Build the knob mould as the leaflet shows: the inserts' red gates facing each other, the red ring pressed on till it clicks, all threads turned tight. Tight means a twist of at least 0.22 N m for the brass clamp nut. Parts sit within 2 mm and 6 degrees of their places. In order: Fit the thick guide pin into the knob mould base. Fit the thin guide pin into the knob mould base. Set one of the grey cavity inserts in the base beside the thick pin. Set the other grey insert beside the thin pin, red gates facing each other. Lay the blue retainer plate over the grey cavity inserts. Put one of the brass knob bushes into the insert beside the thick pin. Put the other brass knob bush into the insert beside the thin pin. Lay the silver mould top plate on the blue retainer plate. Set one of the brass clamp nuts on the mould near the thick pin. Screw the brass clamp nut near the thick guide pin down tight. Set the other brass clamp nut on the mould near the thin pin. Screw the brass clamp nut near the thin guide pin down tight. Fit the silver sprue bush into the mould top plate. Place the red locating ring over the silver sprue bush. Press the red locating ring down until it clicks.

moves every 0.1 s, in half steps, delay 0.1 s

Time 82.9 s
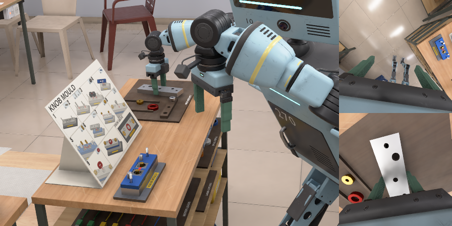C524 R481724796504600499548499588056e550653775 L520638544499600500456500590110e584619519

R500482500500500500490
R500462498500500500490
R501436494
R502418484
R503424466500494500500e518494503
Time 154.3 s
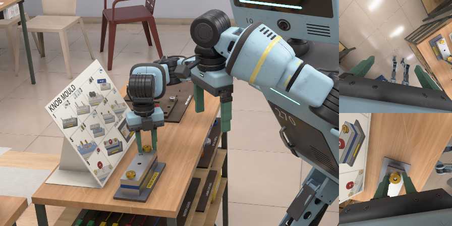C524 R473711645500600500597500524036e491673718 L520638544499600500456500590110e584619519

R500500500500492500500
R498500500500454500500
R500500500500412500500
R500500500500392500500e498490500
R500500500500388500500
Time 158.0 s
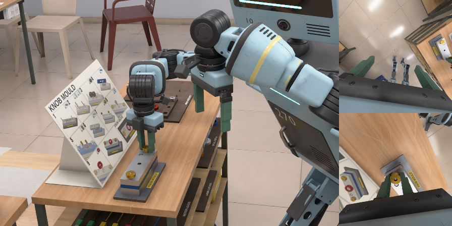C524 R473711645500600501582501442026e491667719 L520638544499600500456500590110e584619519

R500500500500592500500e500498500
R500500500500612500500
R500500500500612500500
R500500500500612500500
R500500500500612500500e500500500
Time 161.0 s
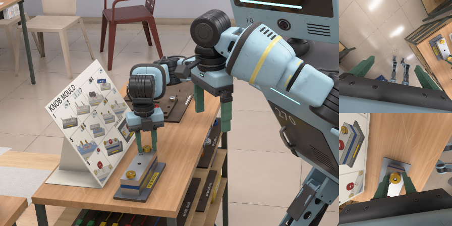C524 R473712645500600501597500524036e491673717 L520638544499600500456500590110e584619519

R500500500500414500500
R500500500500394500500e498490502
R500500500500390500500
R500498500500390500500
R500498500500390500500
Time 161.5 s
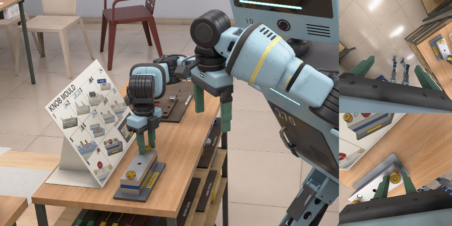C524 R473712645500600501548499588036e491672718 L520638544499600500456500590110e584619519

R500500500500390500500e500490502
R500502500500390498500
R500500500500390498500
R500502500500390500500
R500500500500390500500
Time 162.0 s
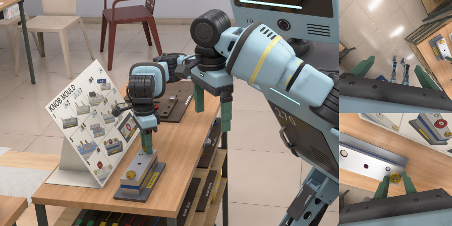C524 R473712645500600501449500586036e491670718 L520638544499600500456500590110e584619519

R500500500500390500500e499490504
R500500500500390500500
R500498500500390500500
R500500500500390500500
R500500500500390500500
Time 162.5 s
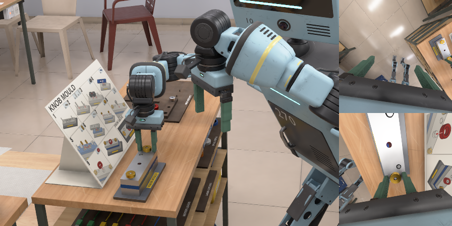C524 R473711645500600501400500502036e491669718 L520638544499600500456500590110e584619519

R500500500500390500500e500492502
R500500500500390500500
R500500500500390500500
R500500500500390500500
R500500500500390500500e500492502
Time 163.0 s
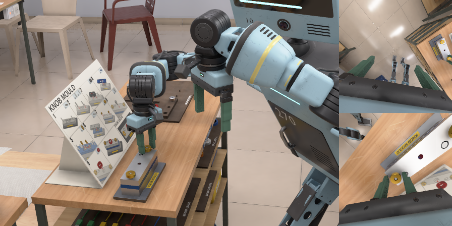C524 R473712645500600501447500416036e491668719 L520638544499600500456500590110e584619519

R500500500500390500500
R500500500500390500500
R500500500500398498500
R500500500500434500500
R500500500500476500500
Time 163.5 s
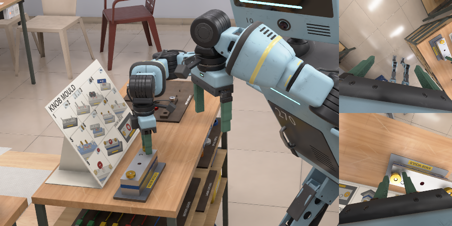C524 R473712645500600501539501408036e491667719 L520638544499600500456500590110e584619519

R500500500
R500500500500500500464
hold
hold
hold
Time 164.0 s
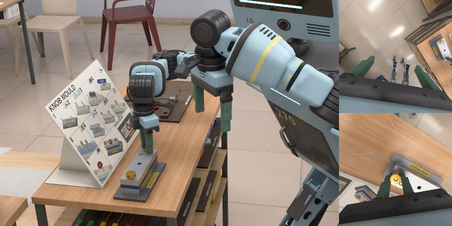C524 R473712645500600501543501410026e491667719 L520638544499600500456500590110e584619519

hold
hold
R500500500500546500500e500496502
R500500500500590500500
R500500500500606500500
R500500500500606500500
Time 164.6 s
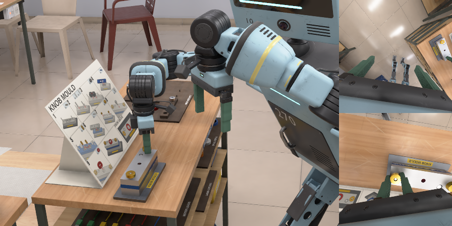C524 R473712645500600501492501400026e491668718 L520638544499600500456500590110e584619519

R500500500500606500500e500500500
R500500502500606500500
R500500502500606500500
R500500502502608500500
R500500502502608500500
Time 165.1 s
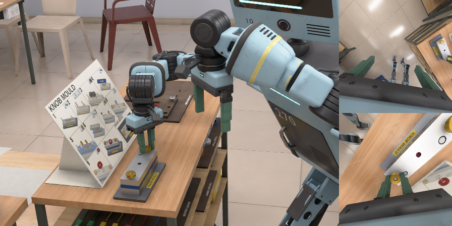C524 R473712645500600500413500452025e491669718 L520638544499600500456500590110e584619519

R500500502502606500500e500500500
R502500502502606500500
R502500502502606500500
R502500502502608500500
R502500502502608500500e500500500
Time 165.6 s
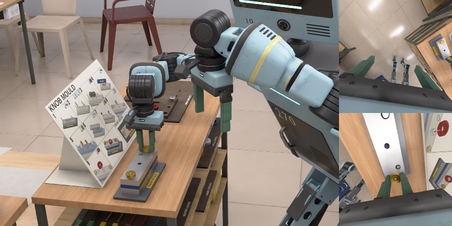C524 R473712645500600500412500547025e491670718 L520638544499600500456500590110e584619519

R502500502502608500500
R502500502502606500500
R502500502502606500500
R502500500502606500500
R502500500500606500500e500502500
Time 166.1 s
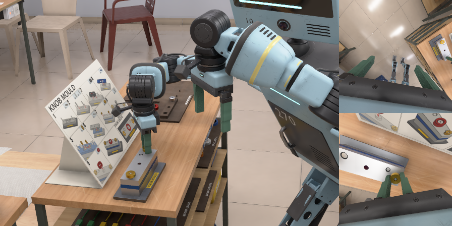C524 R473712645500600500491500600025e491671718 L520638544499600500456500590110e584619519

R502500500500604500500
R502500500500586498500
R502500500500568498500
R502500500500560500500
R502500500500554500500
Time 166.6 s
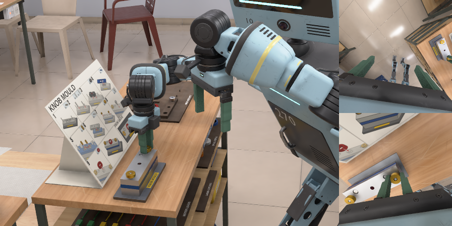C524 R473712645500600500561500580025e491672718 L520638544499600500456500590110e584619519

R502500500500534498500
R502500500500516498500
hold
hold
R502500500500502500515
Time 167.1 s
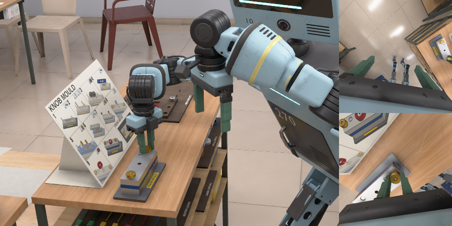C524 R473712645500600500571500570025e491673718 L520638544499600500456500590110e584619519

hold
hold
hold
R498498500
R500484500e498484502
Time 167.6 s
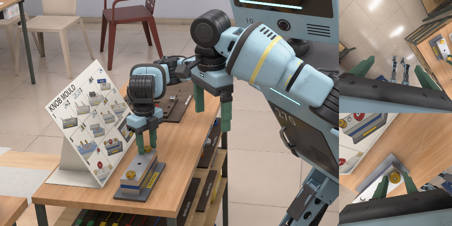C524 R473712645500600500572500570040e491673718 L520638544499600500456500590110e584619519

R500468502e496470501
R503470509500498500503e499474508
R505482521500496500500
R508492544500490500500
R510496568500484500500
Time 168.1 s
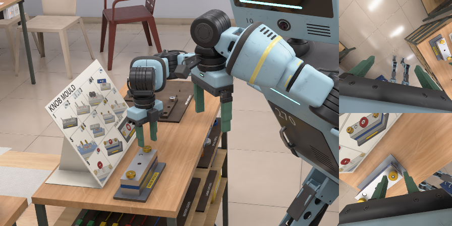C524 R474706650500600500569500572043e492668722 L520638544499600500456500590110e584619519

R513500589500478498500
R515500601500474498500
R518502608500472500500
R518500610500474500500
R518500610500474500500
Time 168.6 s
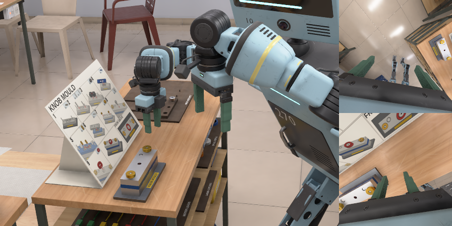C524 R478706677500600500551500586043e506665747 L520638544499600500456500590110e584619519

R518500608500472500500
R518500610502472500500
R516500610502474500500
R516500608500474498500
R518502608500474498500
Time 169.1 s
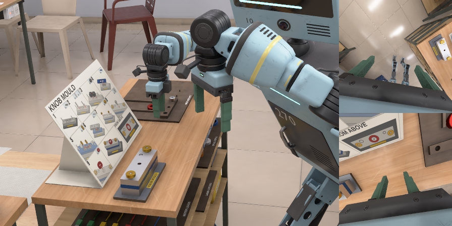C524 R483706707500600500528500596043e530656767 L520638544499600500456500590110e584619519

R518500608500474500500e595470542
R516500608500472500500e592476534
R516500610500472500500
R516502610500472500500
R516500608500472500500
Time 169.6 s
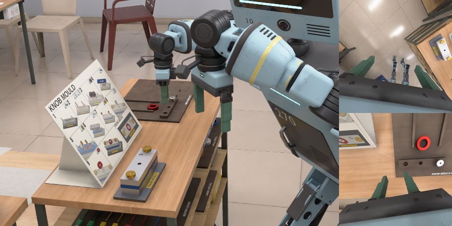C524 R488706736500600500503500600043e554648775 L520638544499600500456500590110e584619519

R518500608502474500500
R516500610502474500500e556490504
R515502605500474500500e548498503
R512510583500478500500e534504503
R510520556502484500500e520500501
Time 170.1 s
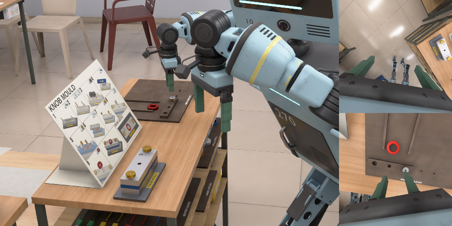C524 R492707763500600500480500598043e568646777 L520638544499600500456500590110e584619519

R503528533502490500500
R502530516
R499524504
R500514500
hold
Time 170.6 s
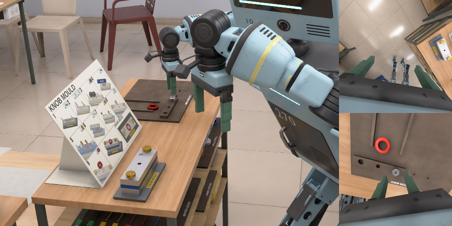C524 R493713768500600500475500597043e569646777 L520638544499600500456500590110e584619519

hold
R500500500
hold
R500502500
R500510500
R500520502
R500524502
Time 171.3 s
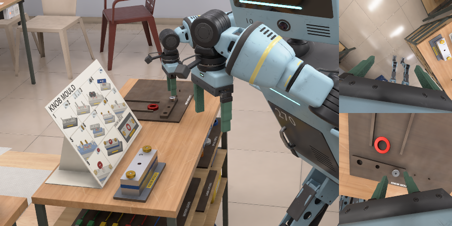C524 R493715768500600501475499597043e568646777 L520638544499600500456500590110e584619519

R500526502
R500524500
R500518500
R500510500
hold
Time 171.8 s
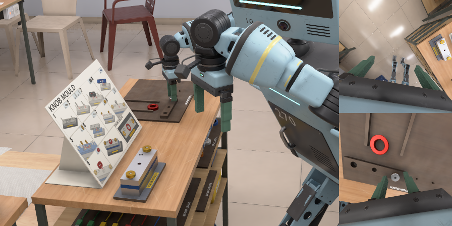C524 R493721768500600501475499597043e567647777 L520638544499600500456500590110e584619519

hold
R500500500500500500460
R500500500500500500460
R500500500500500500461
hold
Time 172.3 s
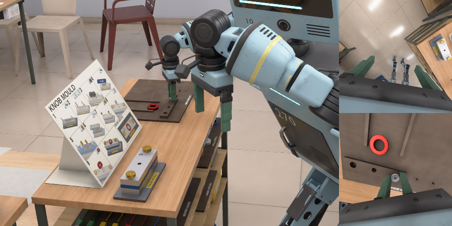C524 R493721768500600501475499597023e567647777 L520638544499600500456500590110e584619519

R500498500
R500482500
R500464498e508502501
R499440496e510502501
R498424488
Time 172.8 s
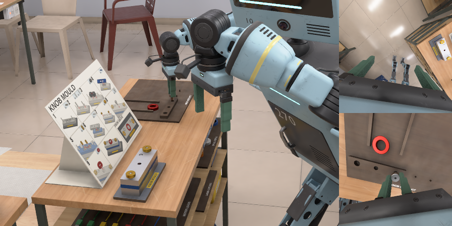C524 R493713768500600501475499597022e569647777 L520638544499600500456500590110e584619519

R495426467500498500500
R490440444500494500500
R487464423500484498500
R485484409500474498500
R482496400500474500500
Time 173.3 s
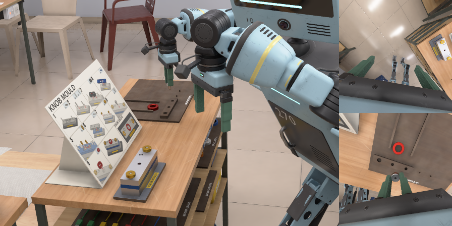C524 R490700752500600501465499594022e563646776 L520638544499600500456500590110e584619519

R481500394498476500500e440520495
R482500392498476500500e427526489
R481498394500476500500
R481500394500478500500
R481500394500478500500
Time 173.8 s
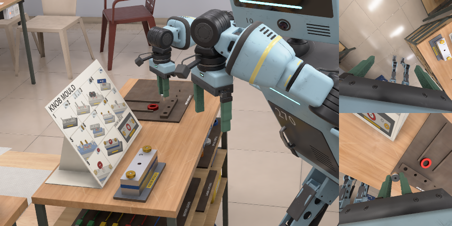C524 R485700723500600501445499584022e543651773 L520638544499600500456500590110e584619519

R481500394500478500500
R482500392498478500500
R482500392498476500500
R481500394500476500500
R481500394500478500500
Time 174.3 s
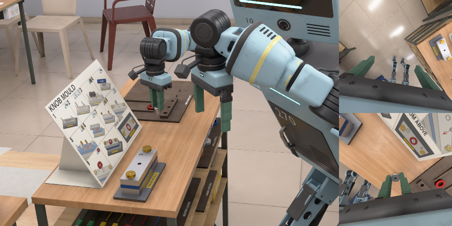C524 R480700694500600500428500570022e517661759 L520638544499600500456500590110e584619519

R479498394500478502500e417522417
R481498394500478502500e426516414
R481498394500478500500e431514407
R482500392498478500500e439510406
R480500392498476500500e447496405
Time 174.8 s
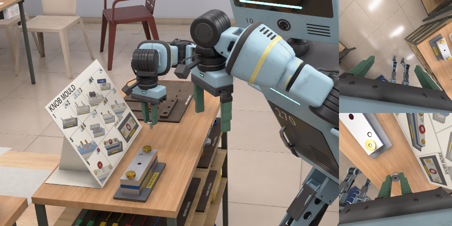C524 R474700665500600500416500554022e498666735 L520638544499600500456500590110e584619519

R482500392500476500500e455486406
R482498392500478502500e463474410
R481500394500478502500e469478406
R481500398498478502500e476490401
R485504413498480500500e486500419
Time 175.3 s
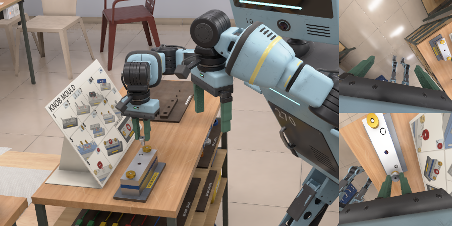C524 R469700636500600501406500534022e488661709 L520638544499600500456500590110e584619519

R490508434498484500500e491500436
R492516458
R495522479500498502500
R497520493
R500512498
